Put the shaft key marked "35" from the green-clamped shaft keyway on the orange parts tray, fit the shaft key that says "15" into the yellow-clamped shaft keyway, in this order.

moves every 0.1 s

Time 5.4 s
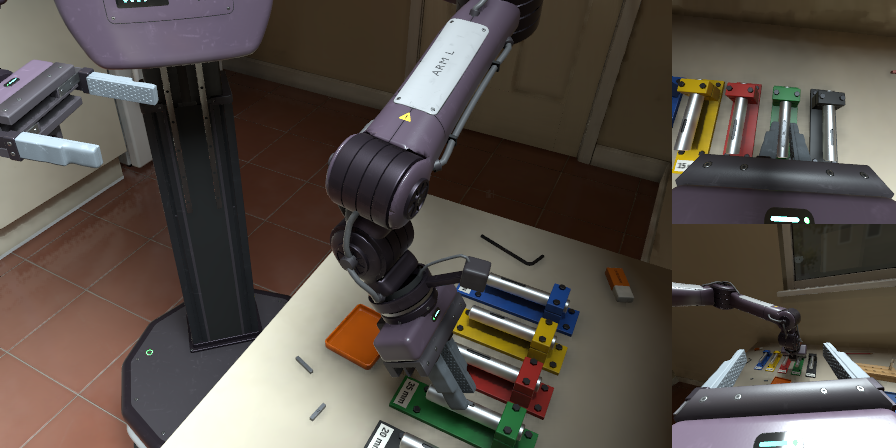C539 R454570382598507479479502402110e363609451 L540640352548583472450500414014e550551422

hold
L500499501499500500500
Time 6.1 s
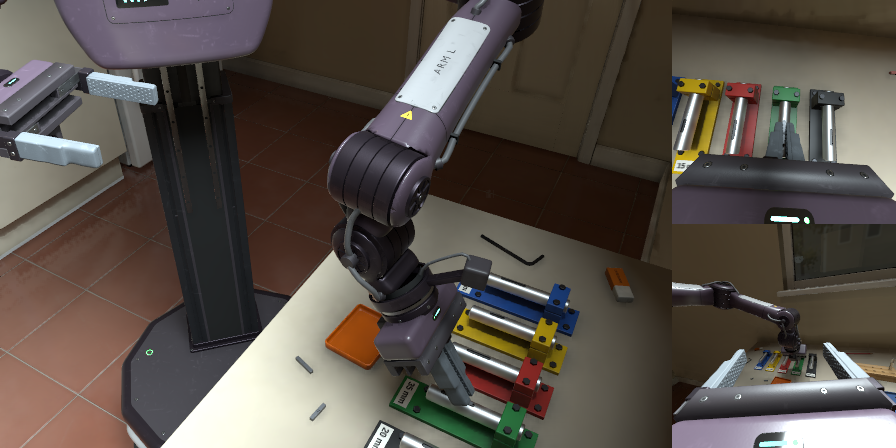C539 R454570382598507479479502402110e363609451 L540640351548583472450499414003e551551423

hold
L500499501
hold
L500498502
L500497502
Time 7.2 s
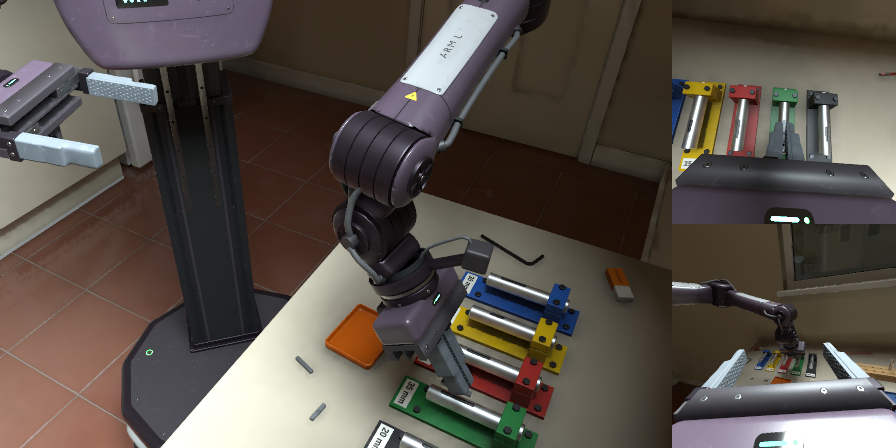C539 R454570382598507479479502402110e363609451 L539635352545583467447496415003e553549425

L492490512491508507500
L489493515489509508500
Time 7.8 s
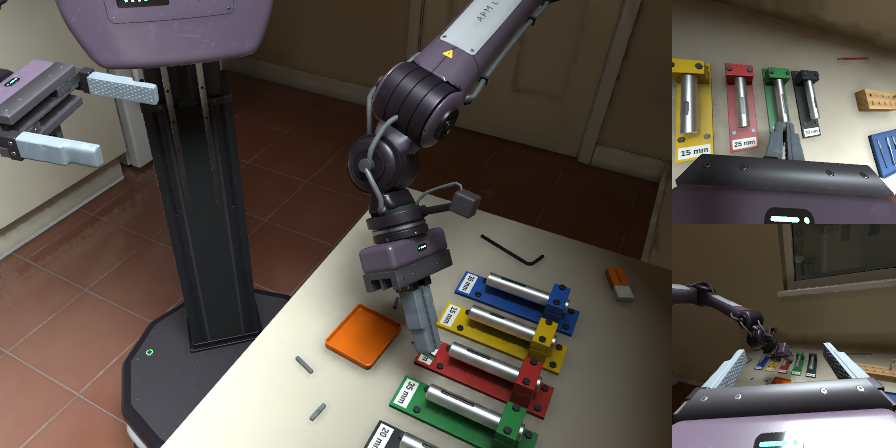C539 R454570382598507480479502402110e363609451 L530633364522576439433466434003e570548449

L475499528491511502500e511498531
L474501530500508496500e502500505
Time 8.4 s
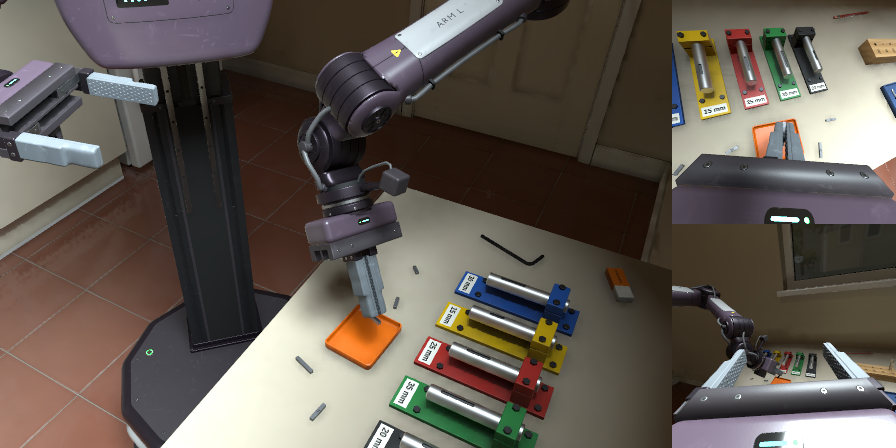C539 R454570382598507479479502402110e363609451 L516637380526580446421485441003e567551444

L495517508512500490500
L498515505509500493500
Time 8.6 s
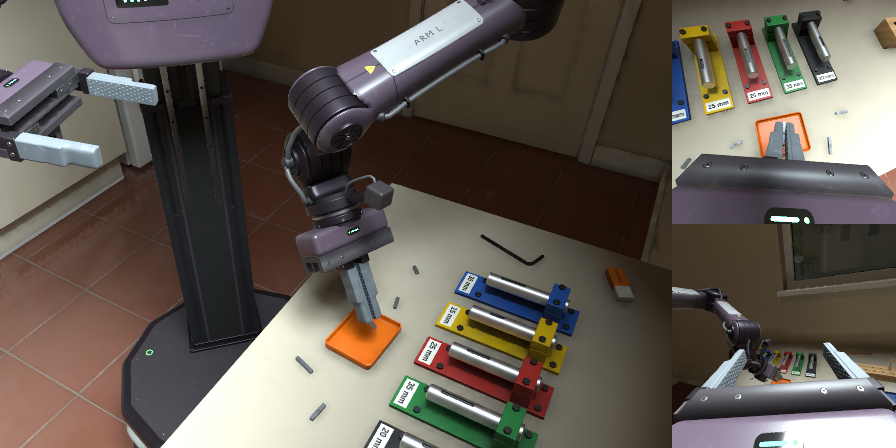C539 R454570382598507479479502402110e363609451 L515641381531583453420496440003e562555436

L499510502505500496500e486502483
L500505501502500498500e491498490
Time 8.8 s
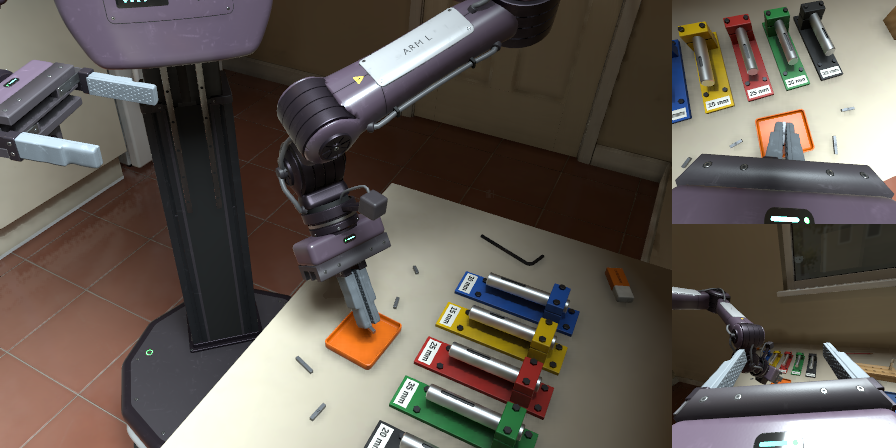C539 R454570382598507479479502402110e363609451 L515643381533583455420499440003e559556432

hold
L500499501
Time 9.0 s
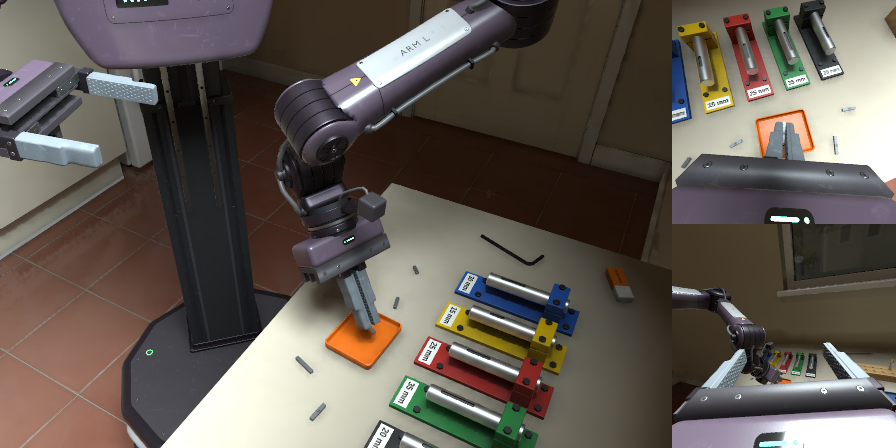C539 R454570382598507479479502402110e363609451 L515643381533583455420500440003e558555432

hold
L500500501
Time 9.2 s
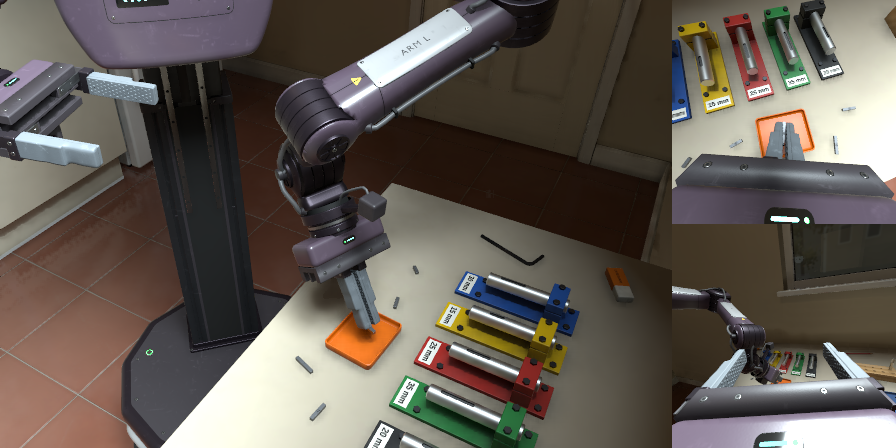C539 R454570382598507479479502402110e363609451 L515643381533583455420499440003e558555432

L500505501500499499500
L500509501
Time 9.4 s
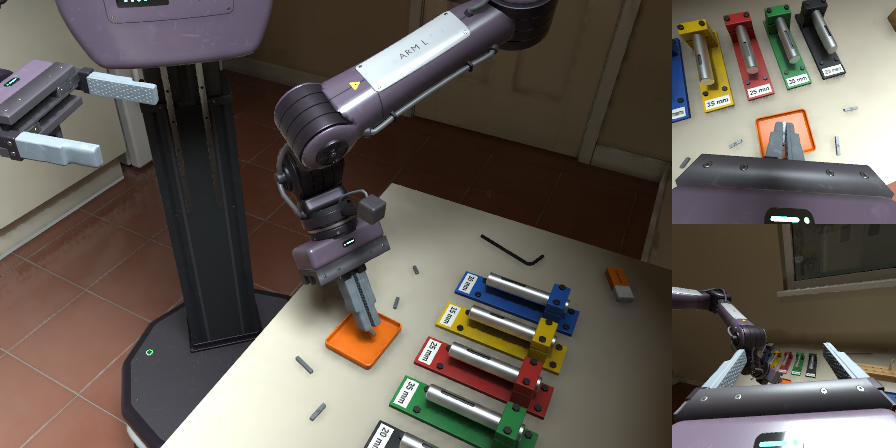C539 R454570382598507479479502402110e363609451 L515645381534583456421500439003e558556431

L499509500
L500506501
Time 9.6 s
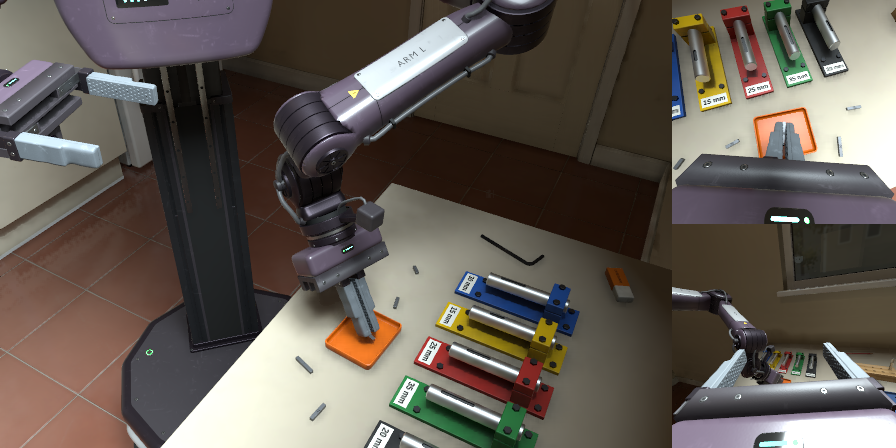C539 R454570382598507479479502402110e363609451 L515647381534583456421500439003e557557431

L500504501
L500503501
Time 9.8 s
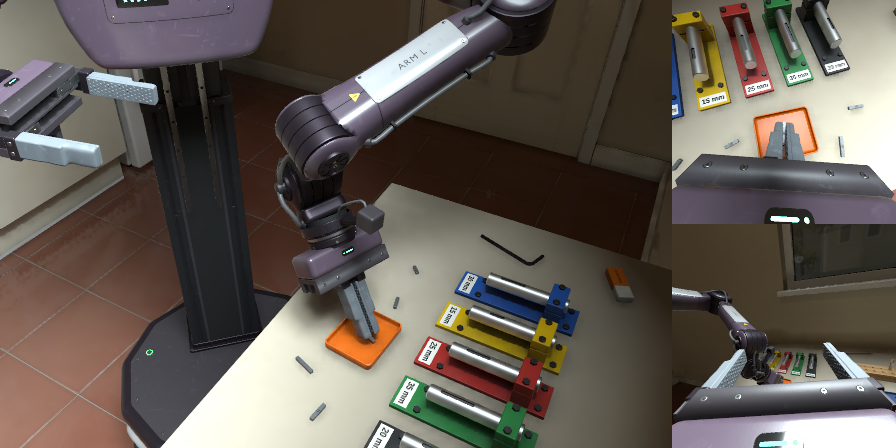C539 R454570382598507479479502402110e363609451 L515647381534583456421500439003e557557431

hold
hold
L500500501500500500510
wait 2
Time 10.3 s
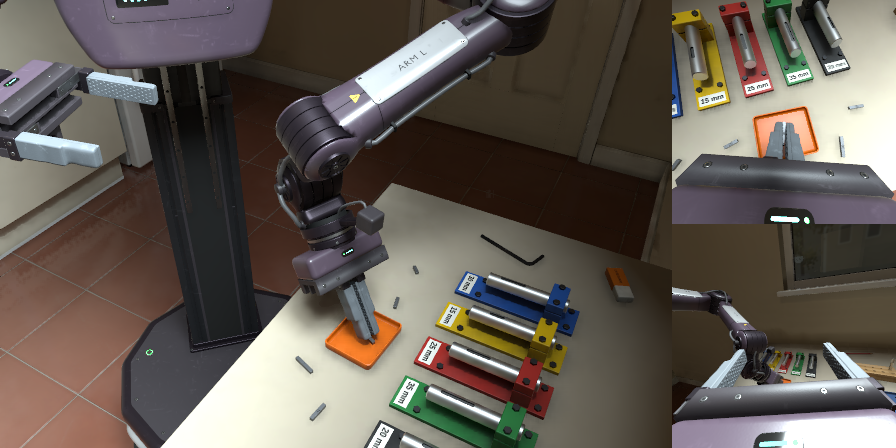C539 R454570382598507479479502402110e363609451 L515648381534583456421500439003e557558431

hold
hold
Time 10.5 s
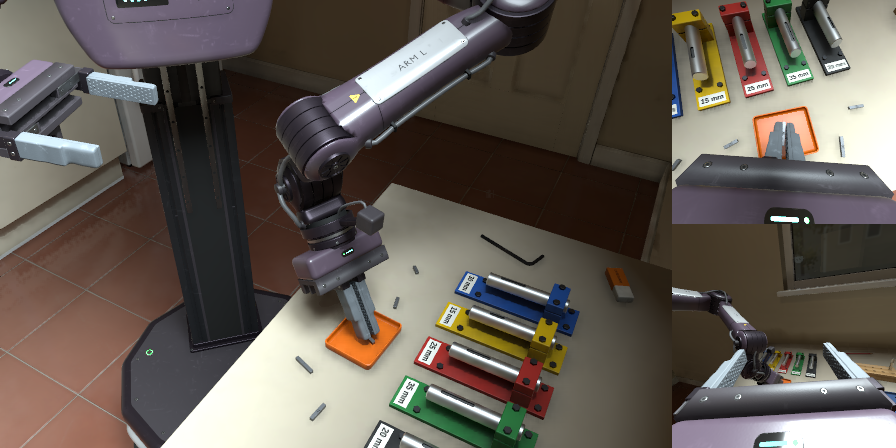C539 R454570382598507479479502402110e363609451 L515648381534583456421500439012e557558431

hold
hold
hold
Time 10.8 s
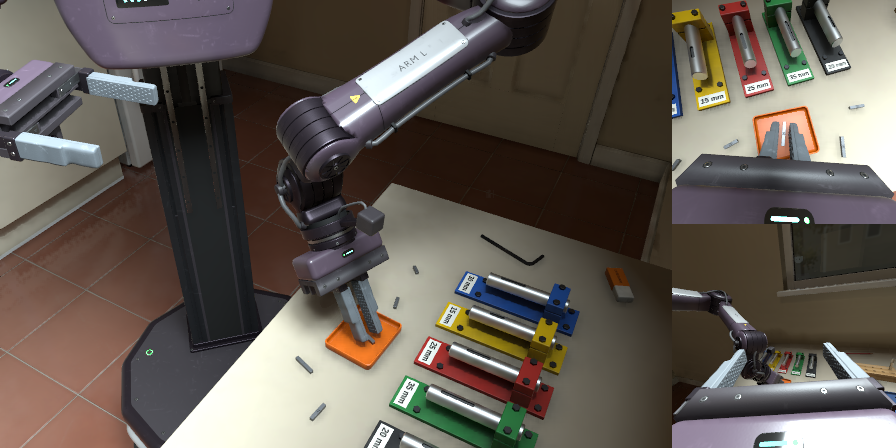C539 R454570382598507479479502402110e363609451 L515648381534583456421500439013e557558431

L499490501499502500500
L500481502497503501500
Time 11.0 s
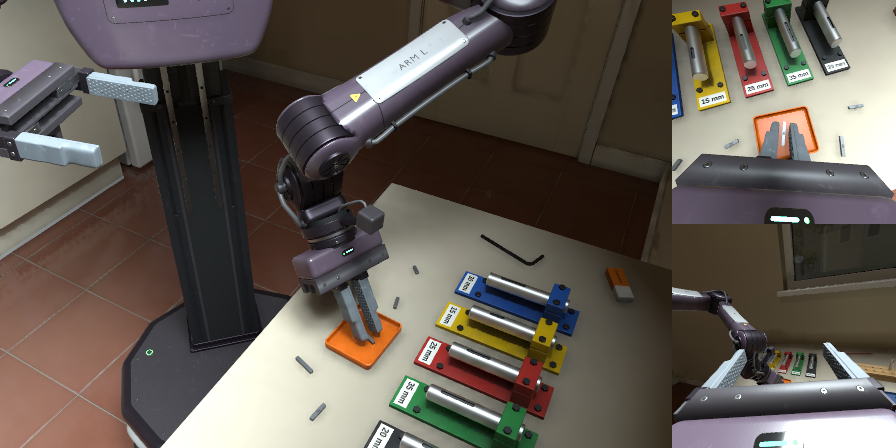C539 R454570382598507479479502402110e363609451 L515646381534583455420500440013e558557432

L503472507494506501500
L506468513492509501500
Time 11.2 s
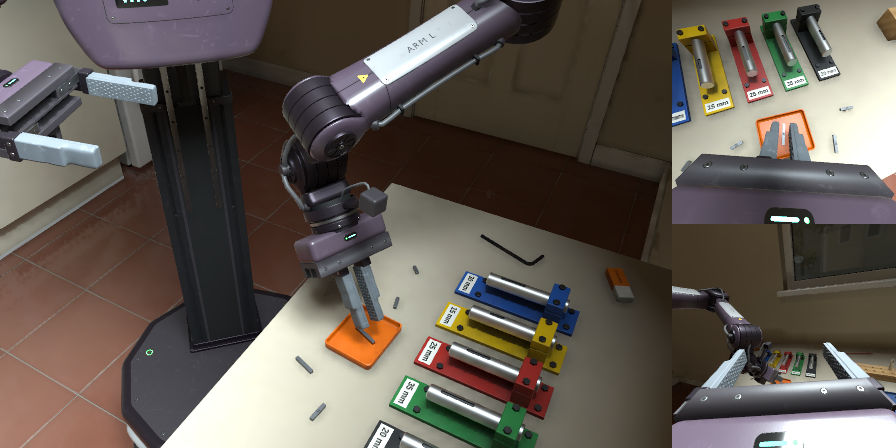C539 R454570382598507479479502402110e363609451 L516641382531581450418497443013e562554436

L508476516493508501500
L509488517494506501500
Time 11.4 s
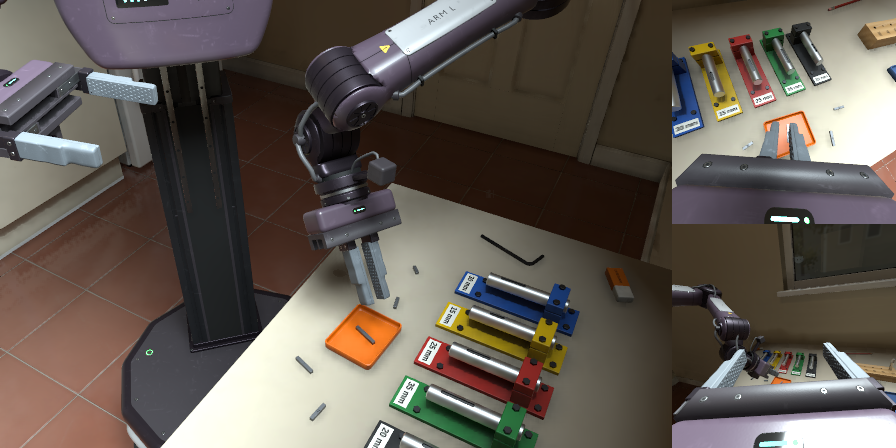C539 R454570382598507480479502402110e363609451 L518635386527578444414493449013e568550444

L508495517495506501500
L508496518496505501500
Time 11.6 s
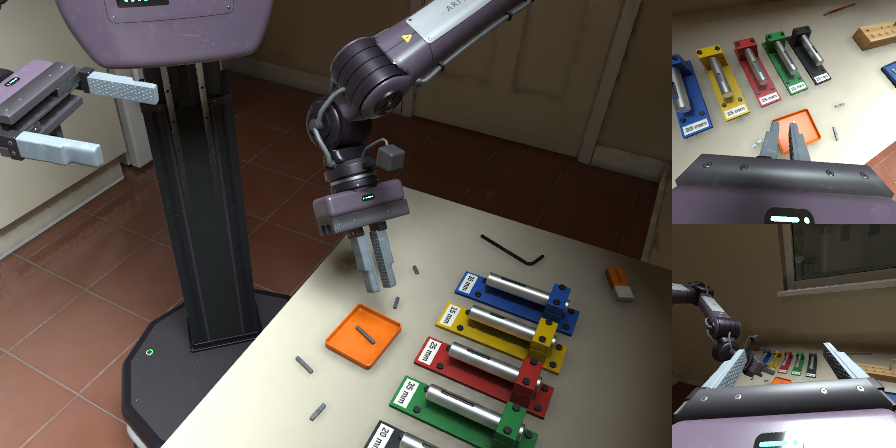C539 R454570382598507479479502402110e363609451 L520634389524576440412491453013e572546454

L509496520497505500500
L512497525499506500500e509490555
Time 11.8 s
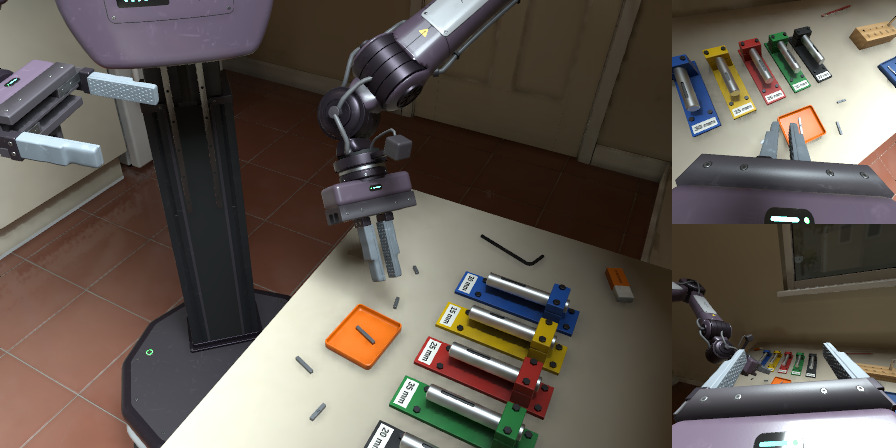C539 R454570382598507479479502402110e363609451 L522633394522575438411490456013e575542464

L515498529500507500500e504501569
L518499534503508499500e497508580
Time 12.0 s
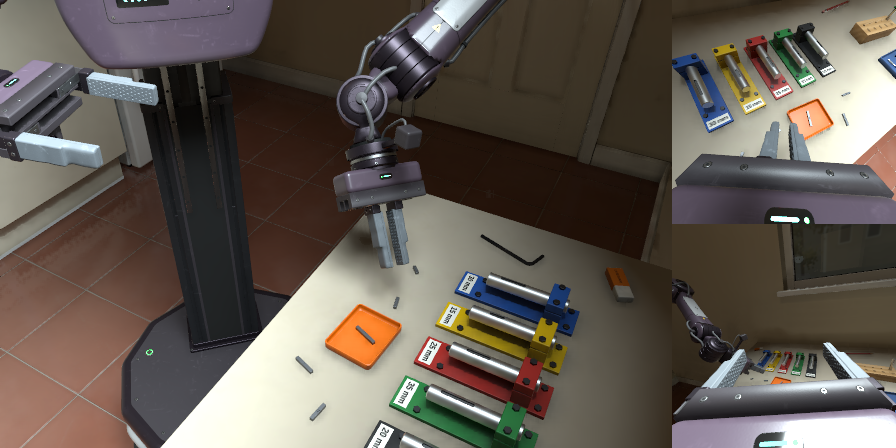C539 R454570382598507480479502402110e363609451 L526633400519576437409490461013e576542479

L520501538507508498500e488507583
L518511536511508498500e487501556
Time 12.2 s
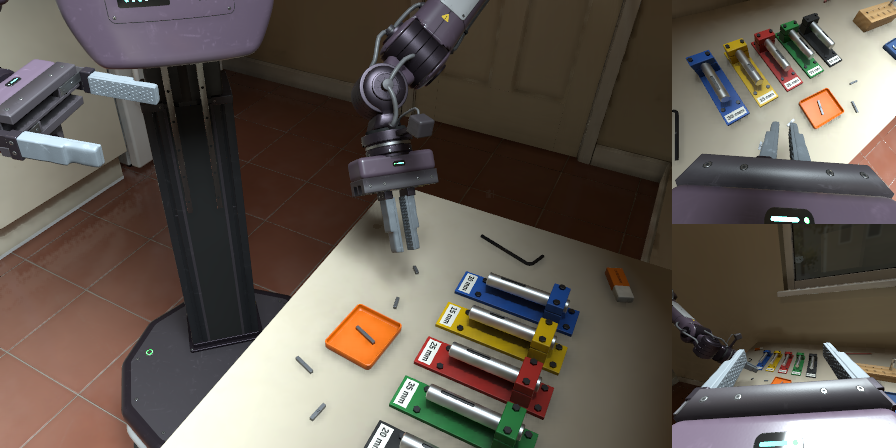C539 R454570382598507480479502402110e363609451 L530633408516578440406493466013e574544498

L515523528512507498500e496495517
L509525515510506498500e503497492
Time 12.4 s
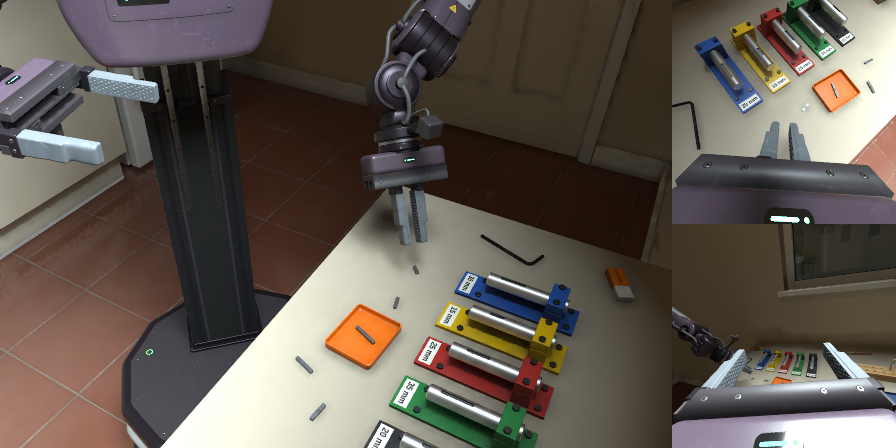C539 R454570383598507479479502402110e363609451 L534638415514583447404497471013e572543503

L504520506507504499500e505501484
L500512502e504501487
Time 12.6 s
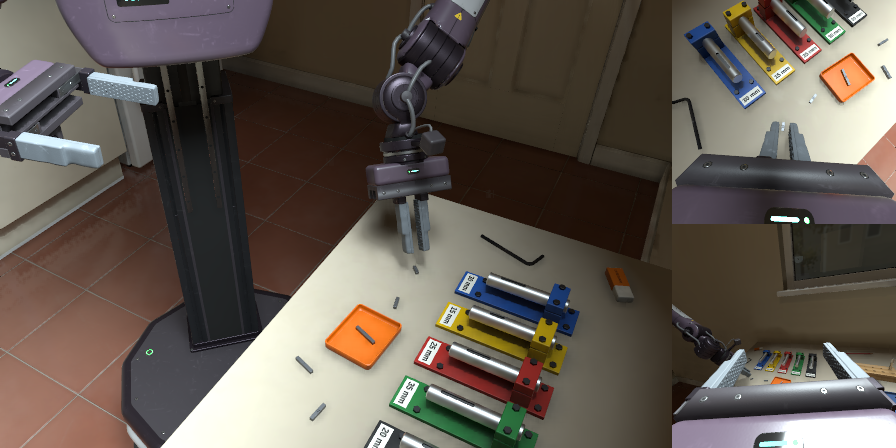C539 R454570382598507479479502402110e363609451 L535643416513586451403500474013e573543499

L499504502
R498499503
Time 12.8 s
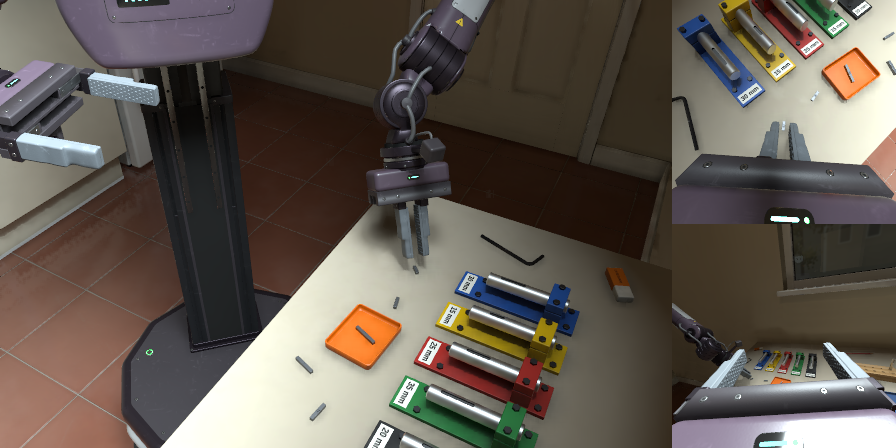C539 R454570382598507479479502402110e363608451 L535644416513586451403500474013e574543498

hold
hold
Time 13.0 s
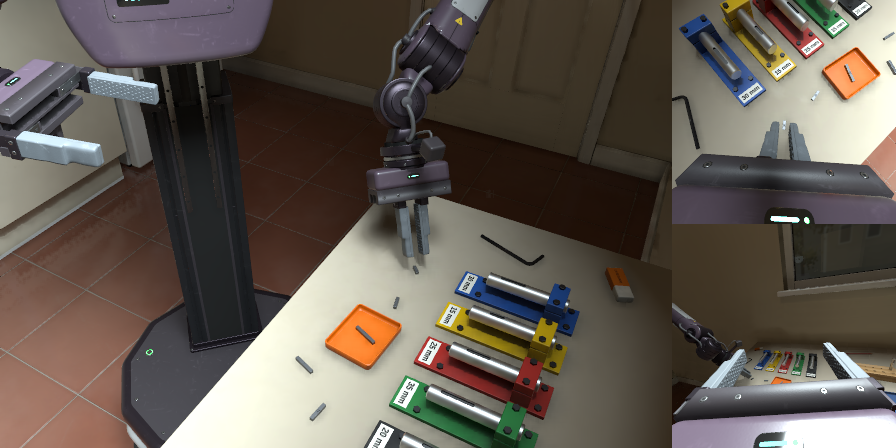C539 R454570382598507479479502402110e363608451 L535644416513586451403500474013e574543498

hold
hold
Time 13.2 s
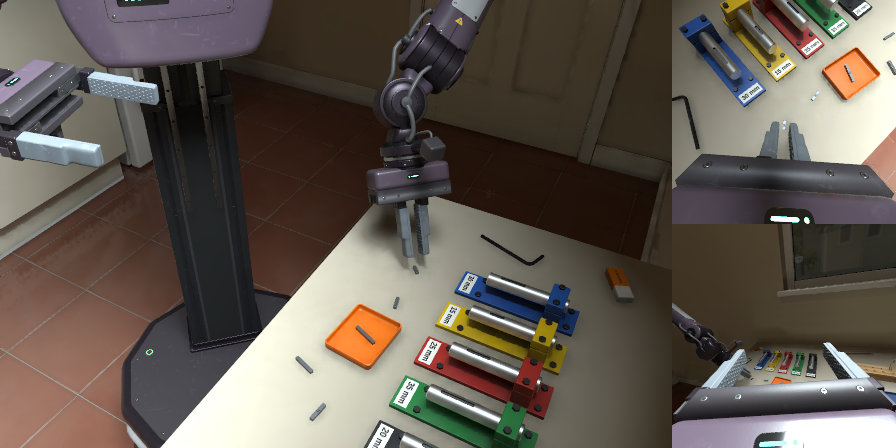C539 R454570382598507479479502402110e363609451 L535644416513586451403500474013e574543498

hold
hold
L498499500
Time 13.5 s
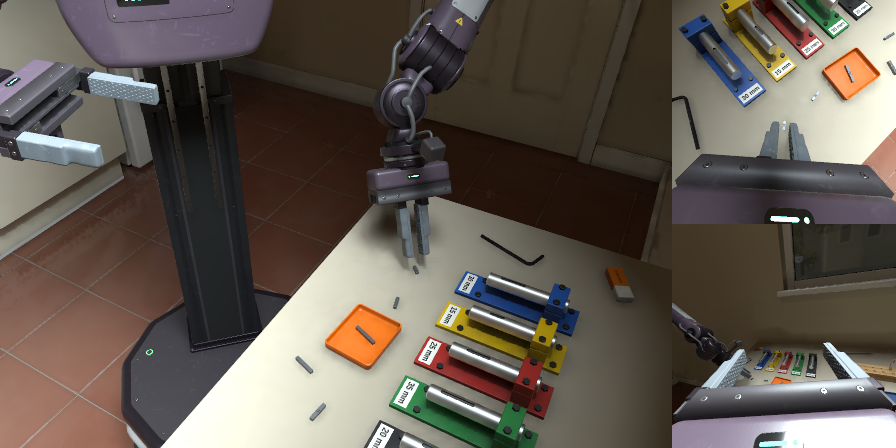C539 R454570382598507479479502402110e363608451 L535644416513586451403500474013e574543498

hold
hold
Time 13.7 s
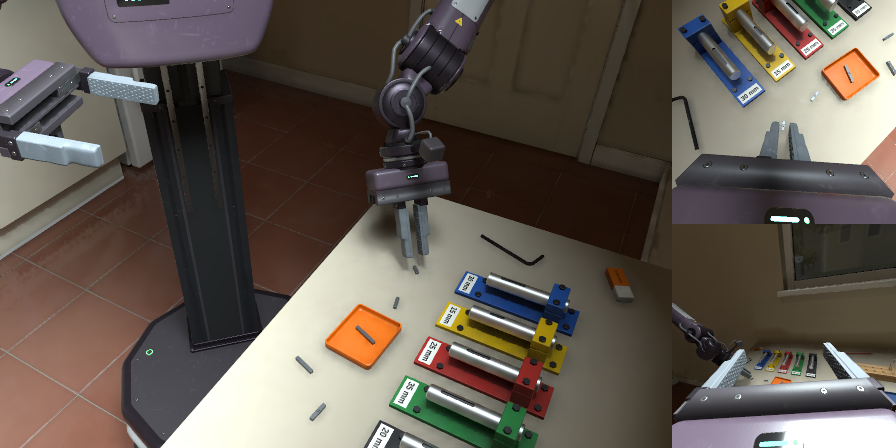C539 R454570382598507479479502402110e363608451 L534644416513586451403500474013e574543498

hold
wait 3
L501503497500503500500
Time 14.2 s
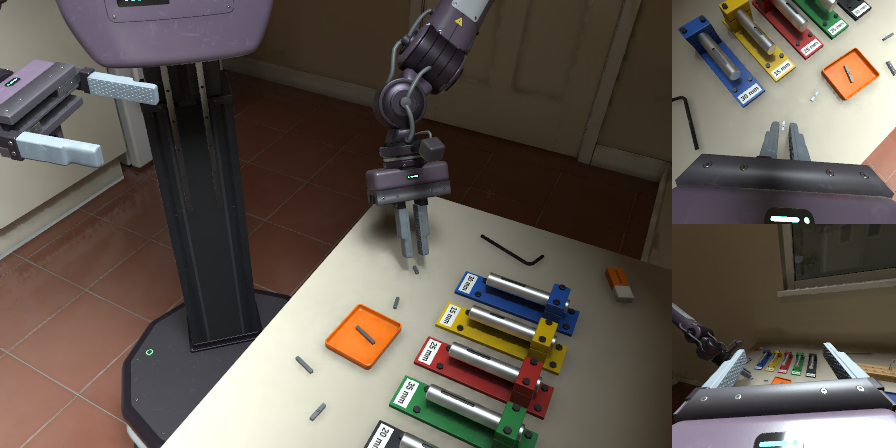C539 R454570382598507479479502402110e363608451 L534644416513586451403500474013e574543498

L502507493501506500500
L501508494501506500500
